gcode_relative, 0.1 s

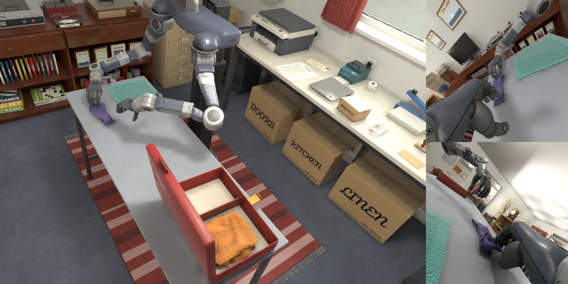R 495 -162 20, 25 59 -77, 30 70 64, 5, tips 15 40 123, 21 61 125, 4 61 125, -13 56 121, -28 58 109. L 413 84 101, 7 -23 -97, -29 92 -24, 59, tips 15 -10 124, 21 -84 125, 4 -84 125, -13 -85 122, -28 -87 109. Base. Camera 862 1267 1120, -49 -55 -68, -82 56 13

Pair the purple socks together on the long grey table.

T1 G91 G1 X0.2 Y0.7 Z1.3 A-0.9 B0.1 C0.5 S0.0
T2 G91 G1 X0.0 Y0.0 Z0.0 A0.0 B0.0 C0.0 S59.6
